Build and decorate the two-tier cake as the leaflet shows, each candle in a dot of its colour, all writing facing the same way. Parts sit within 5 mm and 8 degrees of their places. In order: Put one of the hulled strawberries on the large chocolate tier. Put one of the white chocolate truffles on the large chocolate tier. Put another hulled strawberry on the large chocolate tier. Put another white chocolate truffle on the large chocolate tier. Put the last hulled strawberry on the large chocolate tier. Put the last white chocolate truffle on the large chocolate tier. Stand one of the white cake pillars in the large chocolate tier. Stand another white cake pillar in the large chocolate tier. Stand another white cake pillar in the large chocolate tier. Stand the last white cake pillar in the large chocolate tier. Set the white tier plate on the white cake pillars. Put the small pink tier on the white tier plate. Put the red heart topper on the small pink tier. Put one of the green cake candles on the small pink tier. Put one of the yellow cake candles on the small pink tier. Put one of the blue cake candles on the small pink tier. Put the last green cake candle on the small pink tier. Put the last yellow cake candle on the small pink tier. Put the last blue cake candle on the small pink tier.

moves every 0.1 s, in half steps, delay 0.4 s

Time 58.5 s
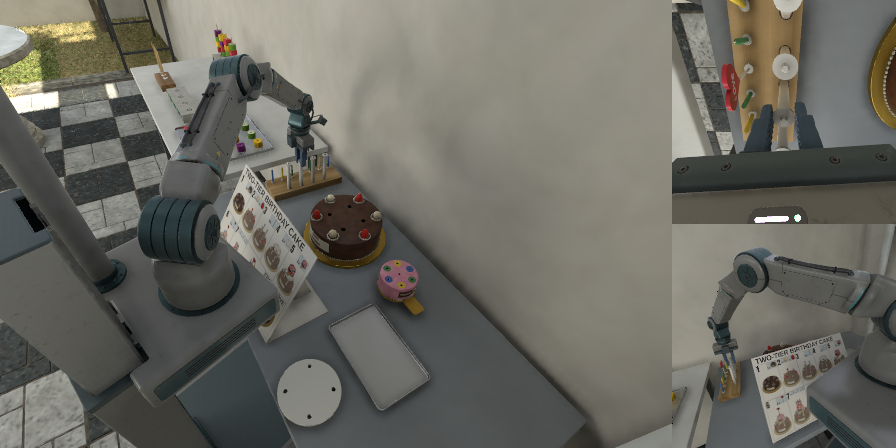C544 R477689521500600500557500418021e445585451

R501480498
R503462497
R505444491
R508432478
R520424454500498500500e494428466
R534422429500496500500
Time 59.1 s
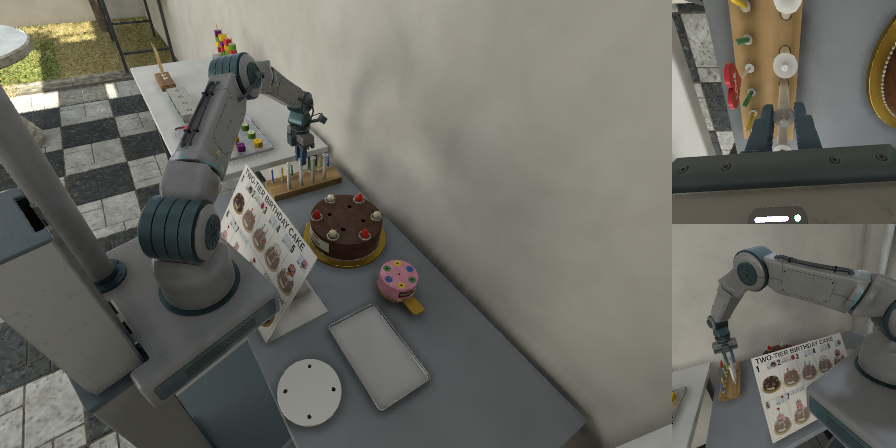C544 R477686521500600500557500418021e445584451

R542430413499496502500
R546440402497496500500
R547454398498494499500
R546466395500494500500
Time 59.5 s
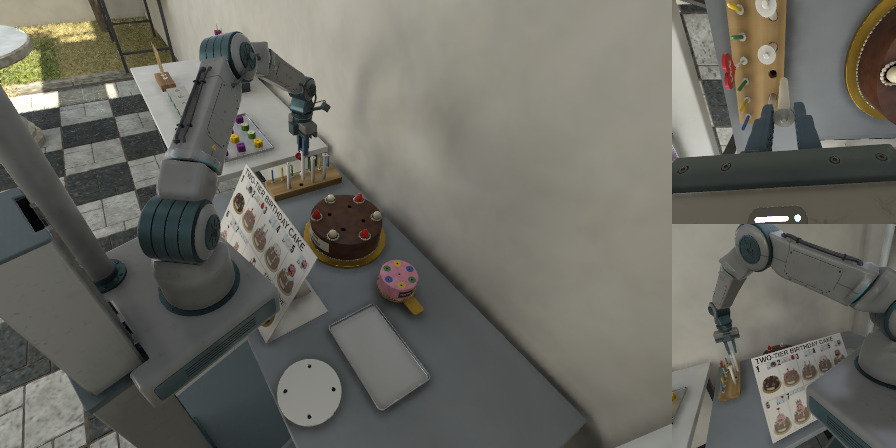C544 R481672514500600501558501418021e444572446

R551484394499494502500
R553498393497494500500
R550514398498496499500
R542526407500496500500
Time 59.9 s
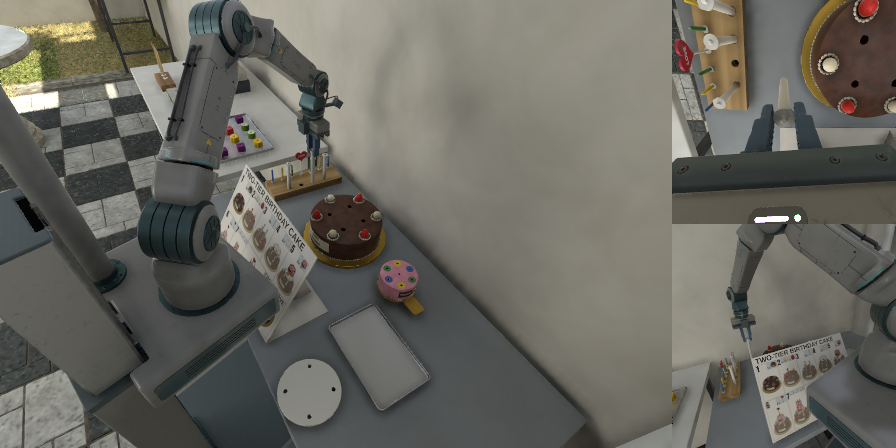C544 R490660493501600501561500421021e447554433

R530530434
R519528461498498499500
R509518484
hold
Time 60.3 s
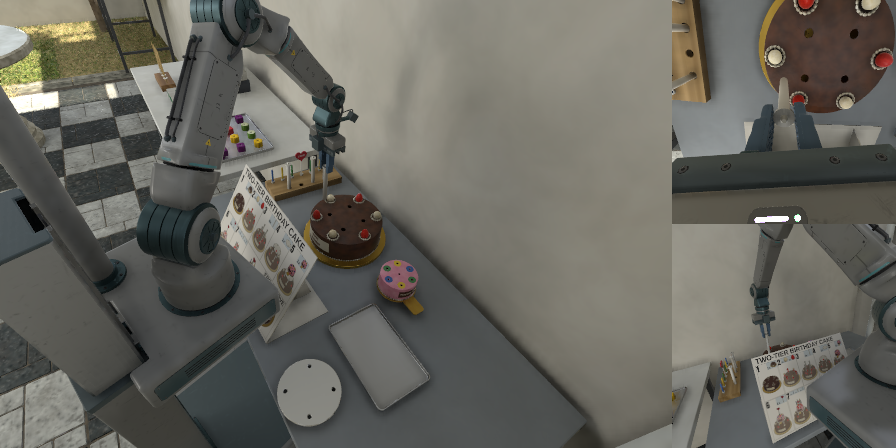C544 R501660470500600501564500423021e453544422

hold
hold
R500506506
R501512508
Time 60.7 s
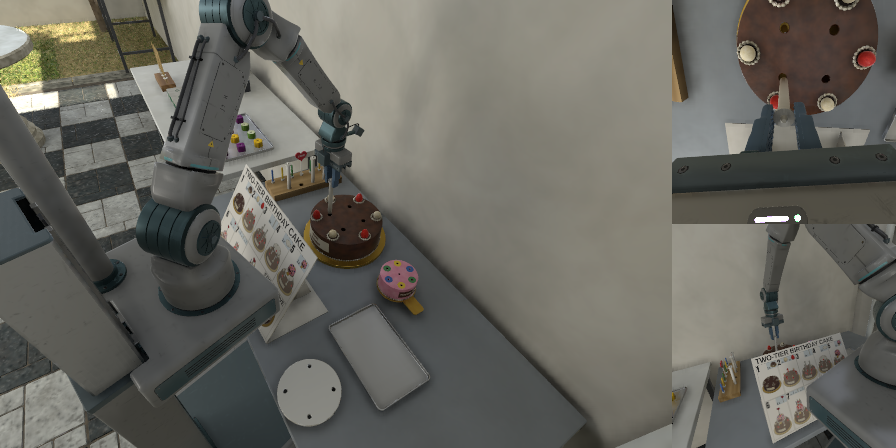C544 R505665462501600500565500424021e457544420

R502516507
R502518501502500501500
R500526500e506514515
R498534499
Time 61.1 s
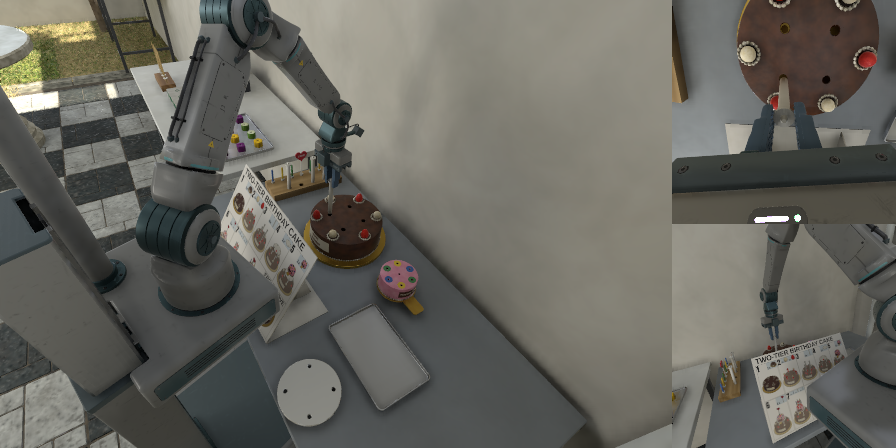C544 R505666463501600500565500424021e458544420

R499546502
R500556500
R501558498500500500500
R498552499
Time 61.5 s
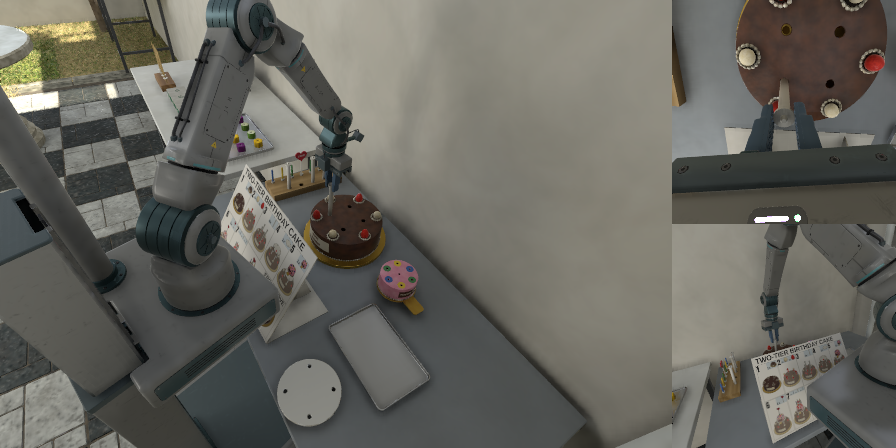C544 R505670463500600501565500424021e459547423

R498538499
R500522500500500500511
R500510500
hold
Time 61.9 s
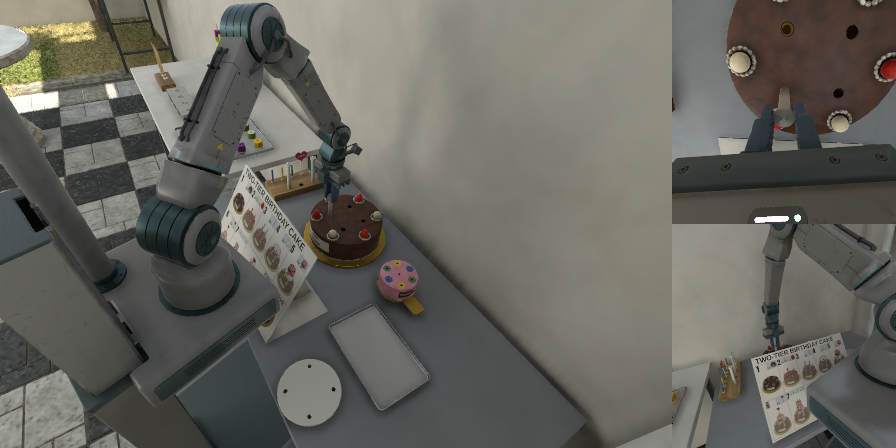C544 R505683463500600500565500424021e463553428

R500500500
R500496500
R499480502
R495464506
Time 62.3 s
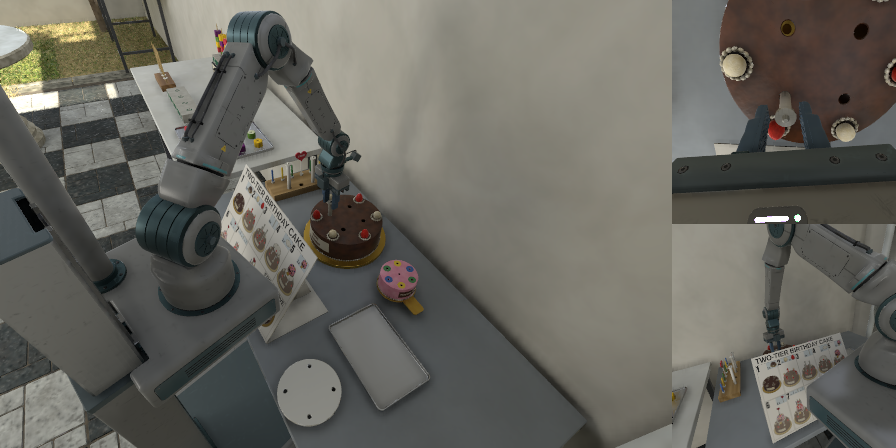C544 R505687463500600500565500424032e465557430

R474458533500494500500
R454462563500488500504
R438474583500486500500
R432482590500486500500
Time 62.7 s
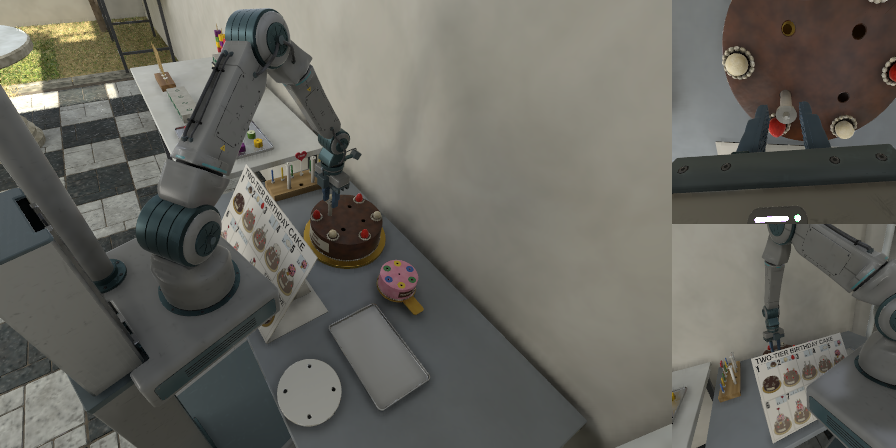C544 R504685464500600500565500424032e464556430

R430490593500484500500
R430494595500484500500
R430496595500484500500
R430498593500484500500
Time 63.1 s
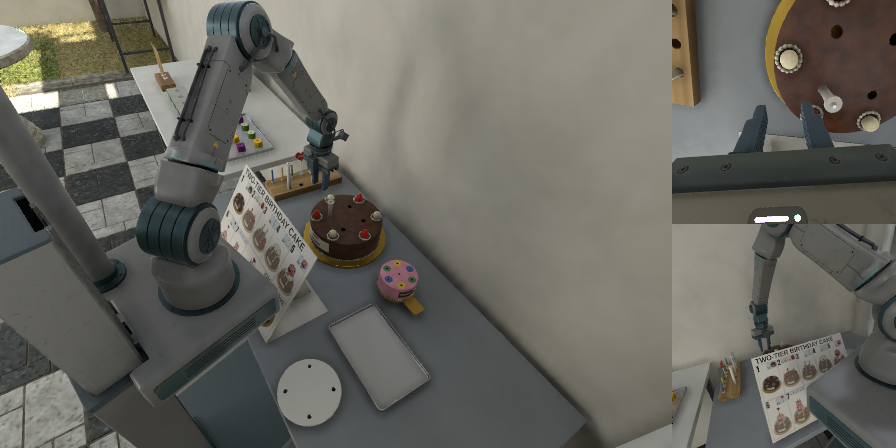C544 R496678475500600500570500429036e456553431

R434504588500484500500
R439508582500486500500e466548534
R454512561502490501500
R471512538
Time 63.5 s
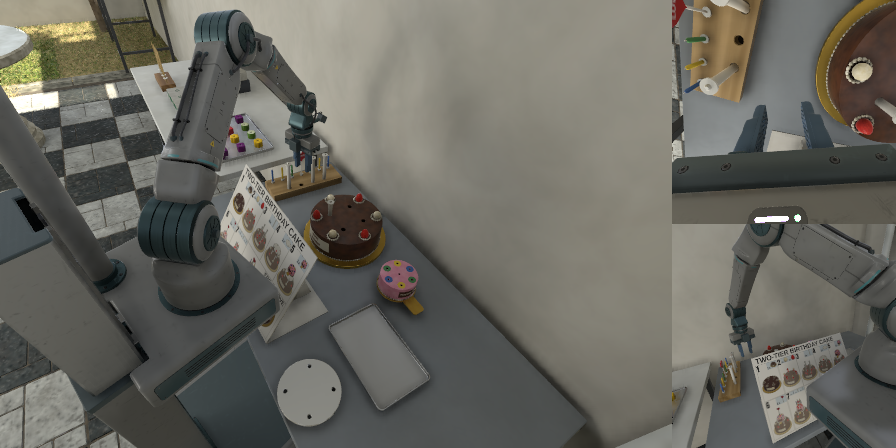C544 R479676498500600500579500439036e447559438

R490508515
hold
R500500500
hold
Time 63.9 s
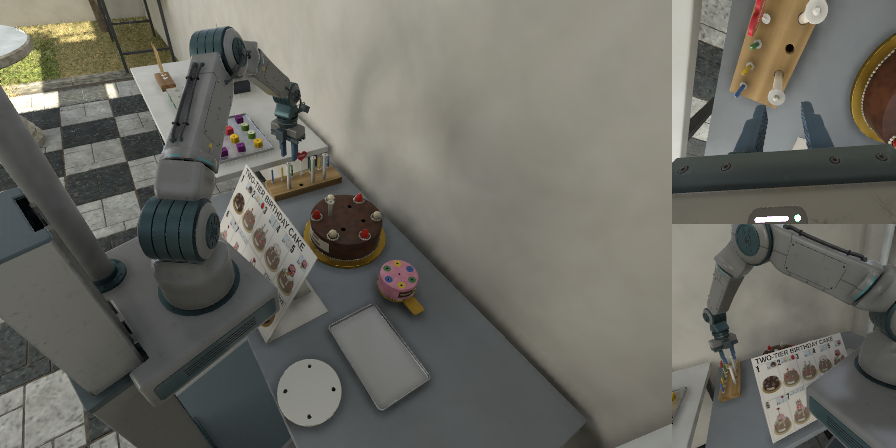C544 R467678514500600500584500446036e440569445

R500502500500498500500
R501516498
R501530498
R500538500
R500536503
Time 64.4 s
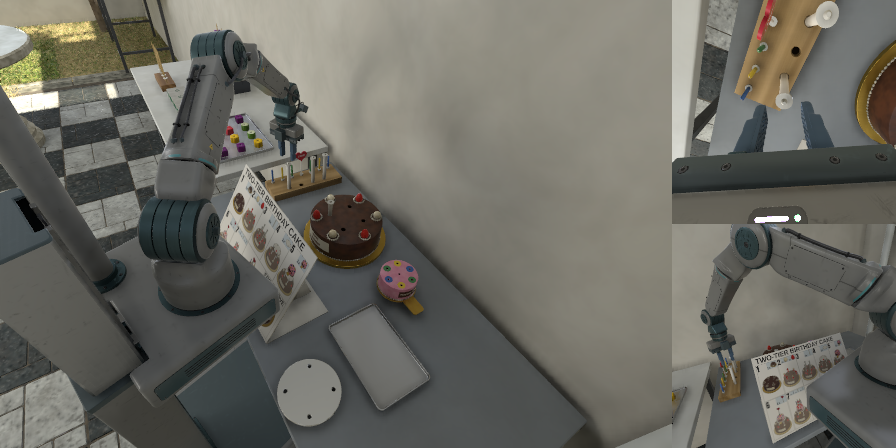C544 R466679515500600500584500446036e440571446

R500528500
R501518498501500498496
R501508498
R500502500500500500496
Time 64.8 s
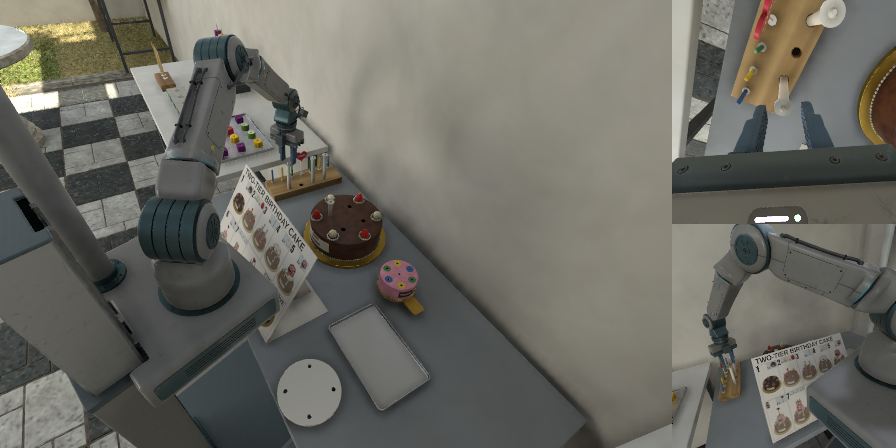C544 R466684515500600500585500447036e440574448

hold
R500500500500500500496
hold
R501500498500500500496
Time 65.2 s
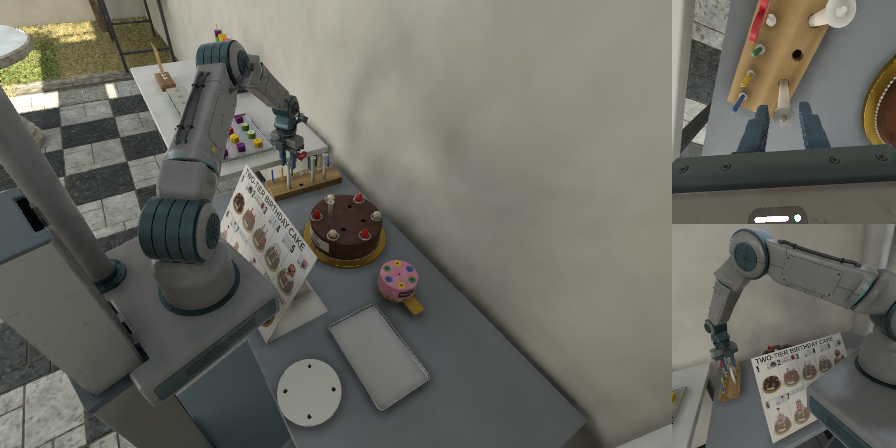C544 R466689515500600500585500447032e440576449

hold
R500500500500500500496
hold
R500496500500500500496
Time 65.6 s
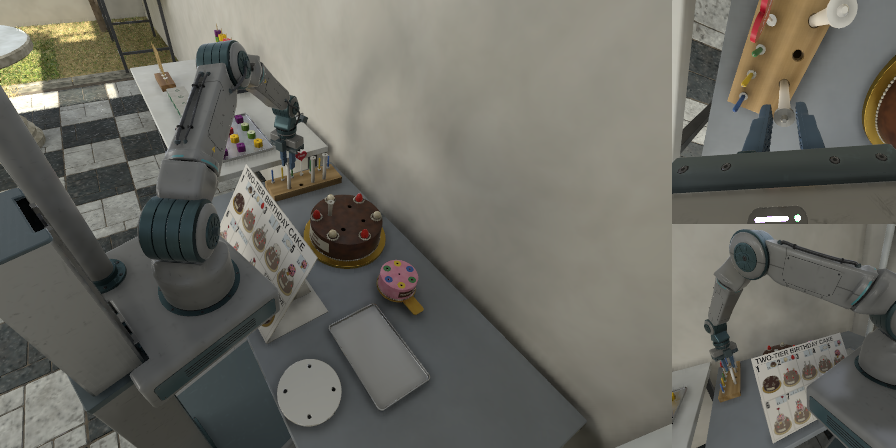C544 R466689515500600500585500447024e441577449

R501478498
R503456500
R512434502
R527422502
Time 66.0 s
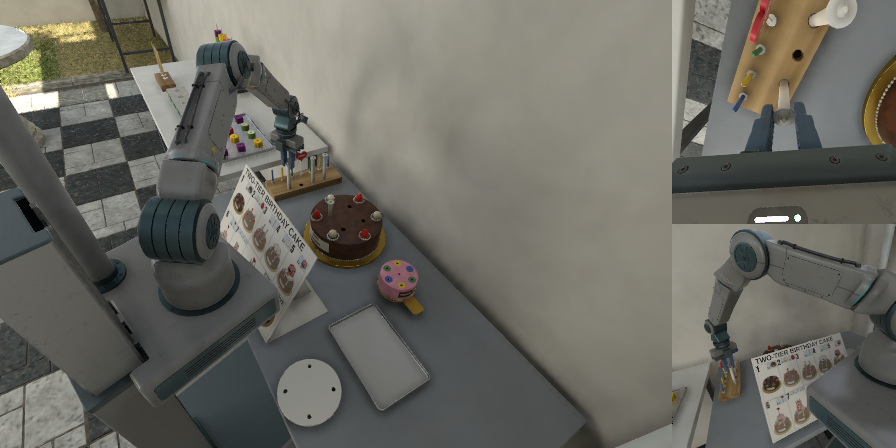C544 R466689515500600500585500447021e441577449

R564424499500498500500
R597434493500496500500
R616450480499496502500
R621464466500496500500
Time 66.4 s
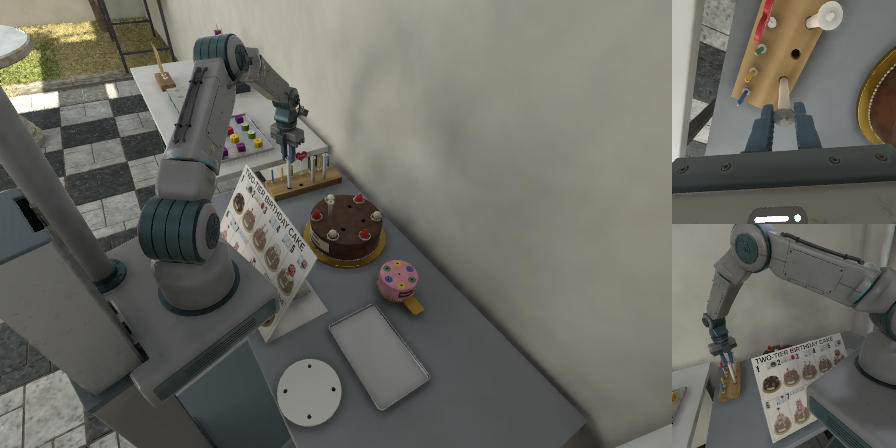C544 R467680515500600500585500447021e441572447

R616476449500494500500
R608486431500494500500e550480472
R598492415498496499500
R585496402498496499500
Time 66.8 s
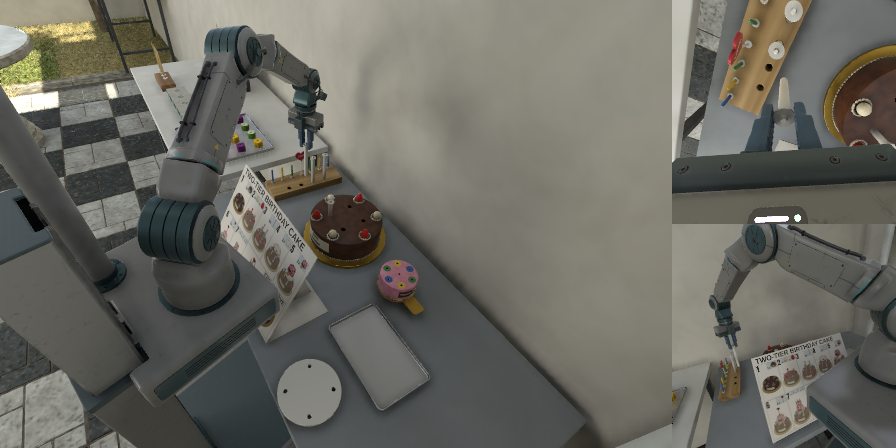C544 R482667514500600500586500448021e450567442

R569502393500494500500
R553508393500494500500
R531510416
R515512445
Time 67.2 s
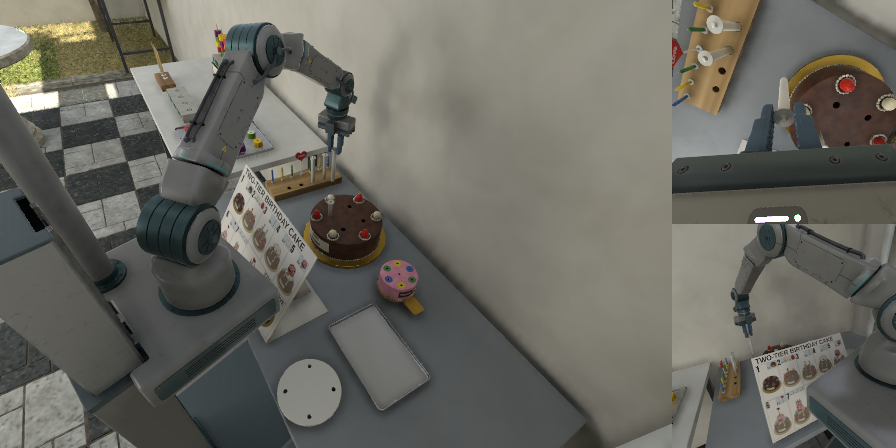C544 R509662499500600500588500452021e462563436

R505508473
R502504491
hold
hold
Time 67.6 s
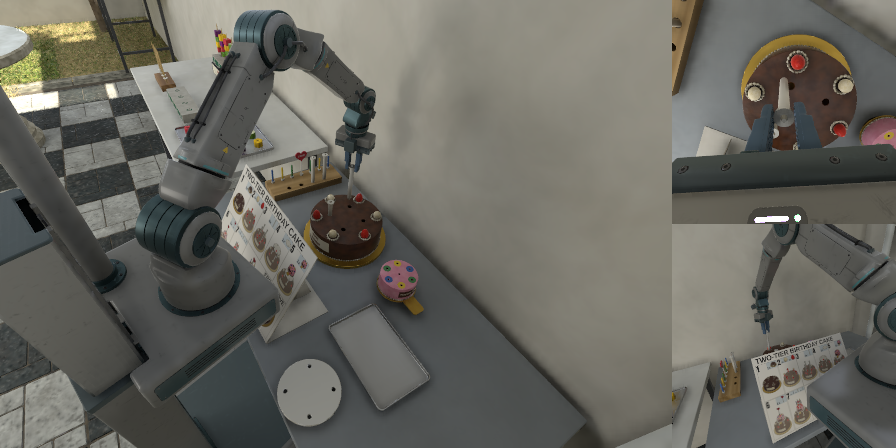C544 R521663477500600501589500455021e469555426

R499506502
R496512502
R497516503
R499516502
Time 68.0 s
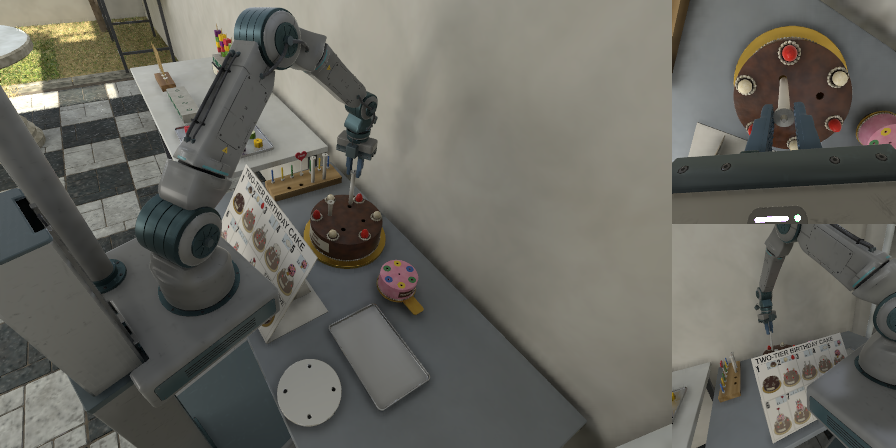C544 R522665474500600500589500455021e469554425

R501516498
R501520498
R498532499
R497544500
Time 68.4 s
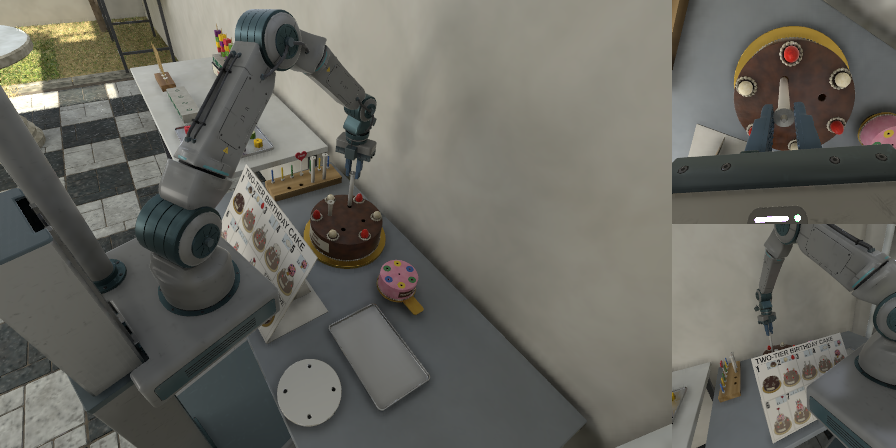C544 R521667475500600500589500455021e470555426

R498550499
R500550500
R500548500
R500542500
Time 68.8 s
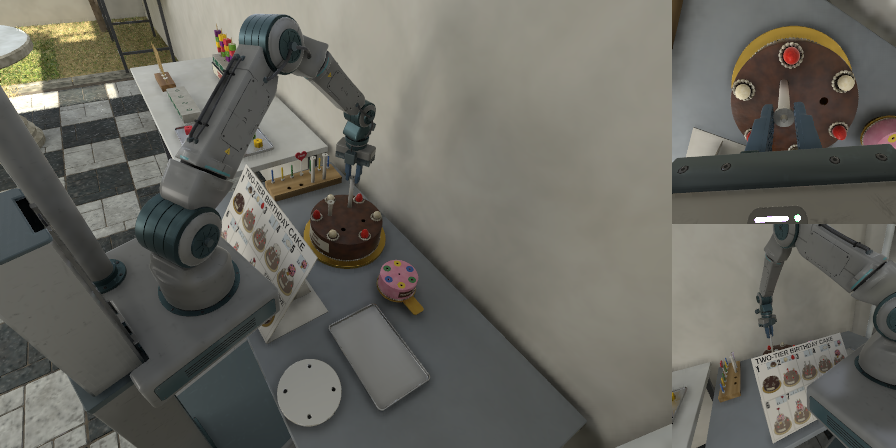C544 R522671474500600500589500455021e471557428

R500532500
R500520500500500500511
R499508502
hold
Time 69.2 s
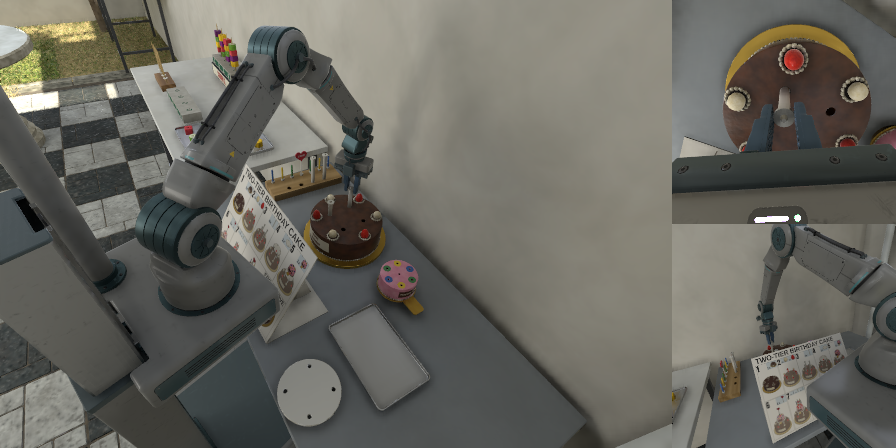C544 R521683474500600500589500455021e474563431

R500500500
R500496500
R497478503
R491458514500498500500e479480498
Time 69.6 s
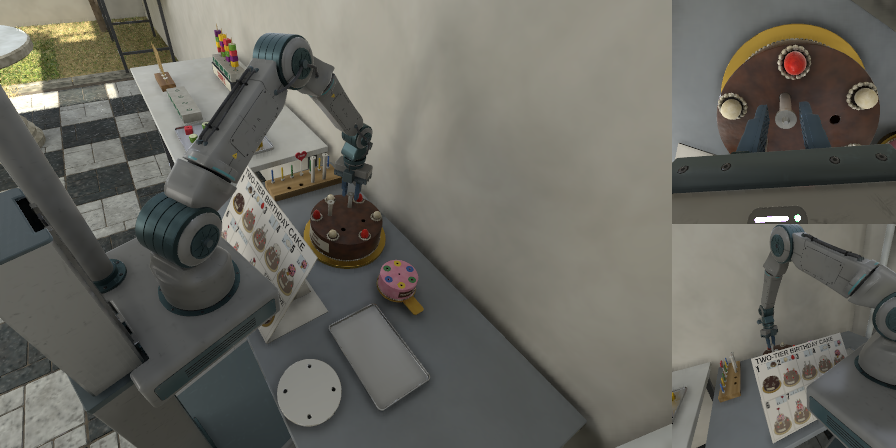C544 R521688474500600500589500455032e475566432

R470454545500496500500
R446462583500496500504
R434476606500494500500
R430486611500494500500
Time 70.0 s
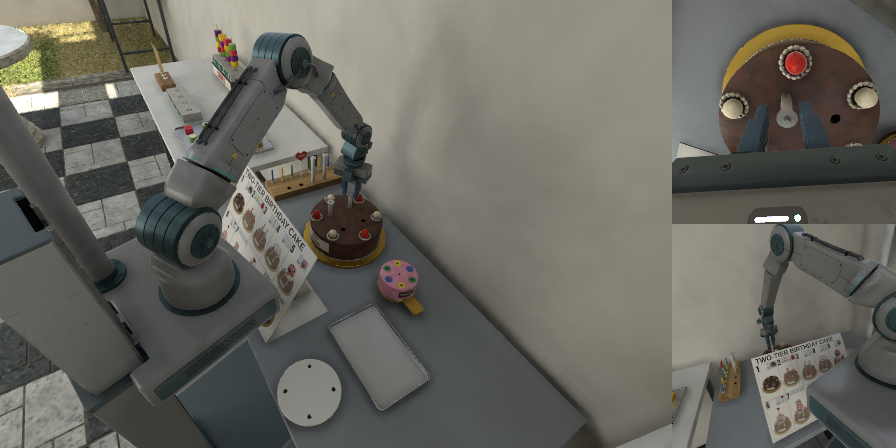C544 R521686475500600500589500455032e474565432

R429492612500494500500
R427496614500494500500
R428500610500494500500
R435506602502494501500
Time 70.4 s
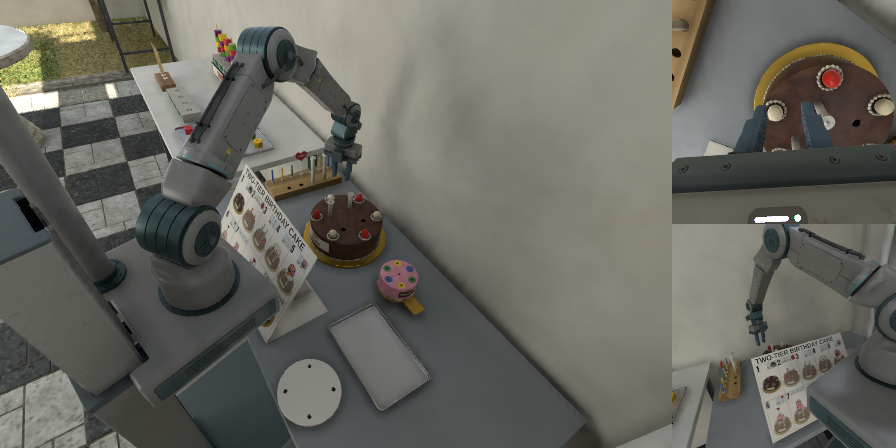C544 R511678490500600500591500458036e466565436

R450512578
R469514549501498498500
R486508522501498498500
R498502506
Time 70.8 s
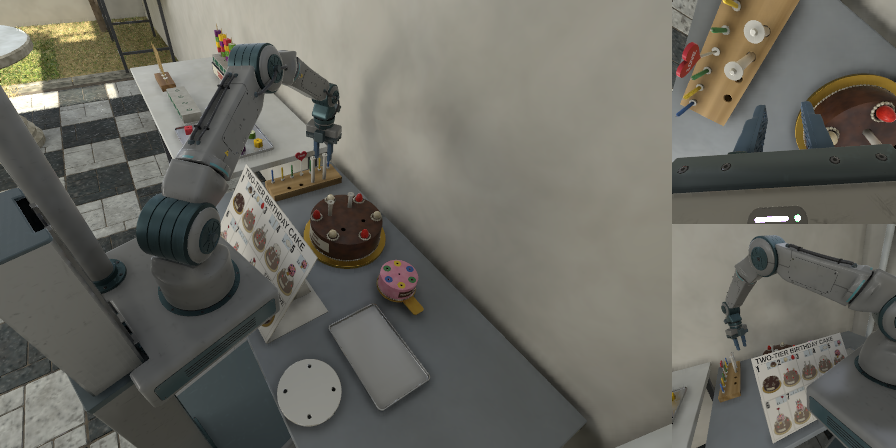C544 R497676512500600499592500462036e458577446

hold
hold
hold
hold
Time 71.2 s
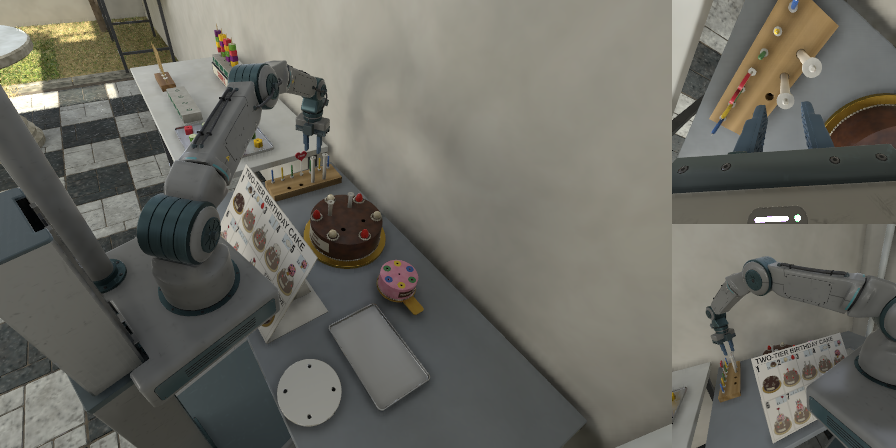C544 R488679527501600500594499465036e455588451

R503514500
R504530498
R503540500
R500536500
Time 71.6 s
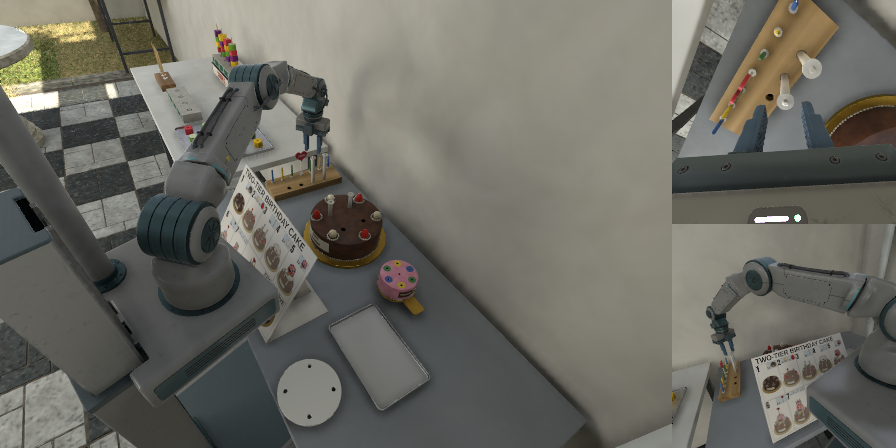C544 R488679527500600500594500465036e455588451

R500528500
R500518500500500500496
R500510500
hold
